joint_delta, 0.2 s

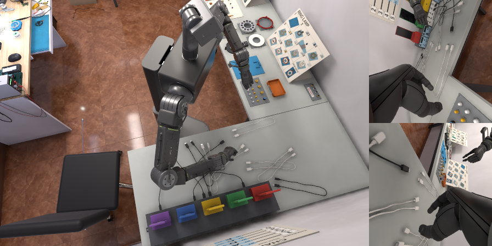R joints 18 63 -61 111 73 -17 -85, 412 -182 892, 64 9 -76, -15 99 -1, 15, tips 13 20 104, 13 59 105, 5 36 62, -8 34 55, -18 32 50. L joints -40 68 2 138 38 -35 -23, 336 256 968, 39 18 -90, -42 91 0, 16, tips 13 -19 105, 13 -59 105, 5 -36 62, -8 -34 55, -18 -33 50. Torso joints 858. Base. Camera 278 -554 2103, -16 34 -93, 91 40 -1

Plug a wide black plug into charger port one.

R527490474474809410100501t500500500i500500500m500500499r500500500l500500499 L499500500500500500500500i500500500m500500500r500500500l500500500 B500500500
